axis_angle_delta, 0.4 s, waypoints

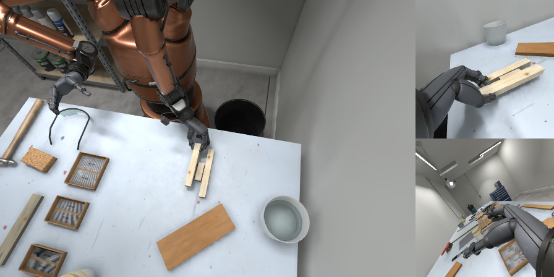R 478 -39 260, 67 74 -1, 74 -66 12, 81, tips 13 -10 103, 18 89 104, 3 90 105, -11 90 102. L 462 321 42, 58 1 -82, 2 -100 0, 18, tips 13 -24 104, 20 -54 105, 5 -54 105, -8 -36 47. Camera 755 460 749, -43 -14 -89, -22 97 -5

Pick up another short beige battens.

left position: 0.1 0.1 -1.7; gripper: 0.3; thumb: 0.2 -2.0 -0.7; index: -0.1 1.0 -0.3; middle: 0.0 1.0 -0.4; ring: 0.0 0.0 0.0
